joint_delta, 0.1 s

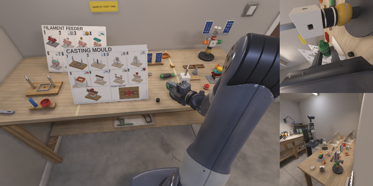R joints 30 32 117 111 62 115, 526 -57 1007, 86 46 -24, -17 -19 -97, 28. Torso joints 484. Base. Head -5 47. Camera 20 146 1510, 68 -6 -73, -9 -100 0

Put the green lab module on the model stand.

R503569471547625473472 E500500
